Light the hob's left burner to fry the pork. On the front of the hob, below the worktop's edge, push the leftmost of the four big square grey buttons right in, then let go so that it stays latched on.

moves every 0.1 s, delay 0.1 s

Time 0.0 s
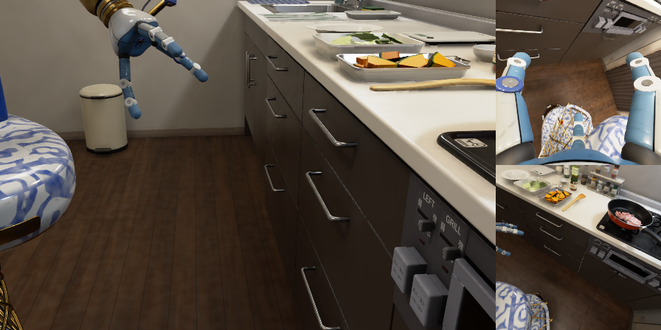C523 R467547456562562453445492417142t500418647i571541647m429541647e409446436

hold
Rt500508503i497498502m503498502
Rt500537510i482492507m517490507
Rt500569507i462482510m536479510
Rt500591489i451476507m547472507
Rt500578476i456478502m542475502
Rt500546478i473486499m526484499
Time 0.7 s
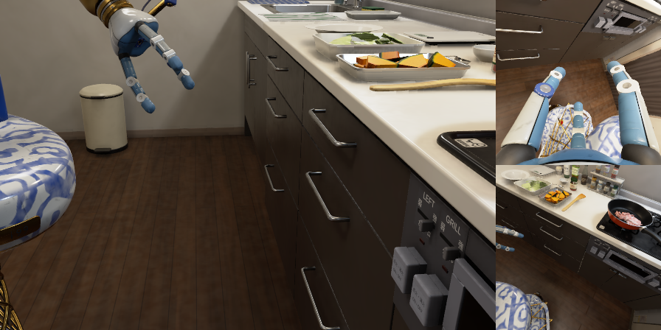C523 R467547456562562453445492417036t500500651i532522657m466519657e409446436

Ri493497500m506496500
Rt500505496i498499499m502499499
Rt500494504i496496492m505498492
Rt500481511i495493474m507497474
Rt500473513i501496458m501500458
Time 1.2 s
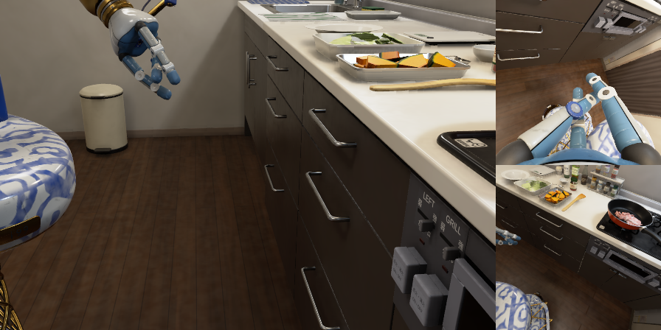C523 R467547456562562453445492417022t500526636i511511652m487507652e409446436

Rt500478509i507501464m495503462
Rt500485507i505504475
Rt500491503i503503492
Rt500496501i502501496m498502497
hold
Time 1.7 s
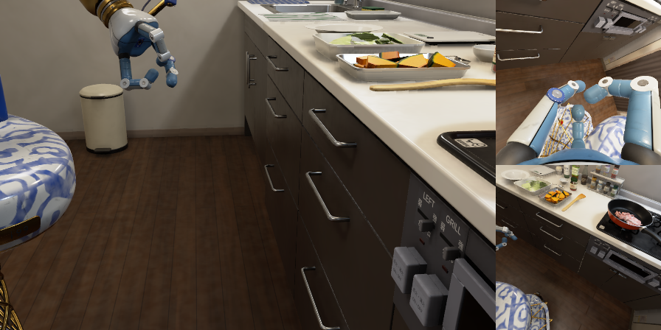C523 R467547456562562453445492417010t500503646i516509611m485509609e409446436

R504503495498498501500
R510507487494494503500
R517512479490491505500
R521514473488489506500
R523516471487487507500
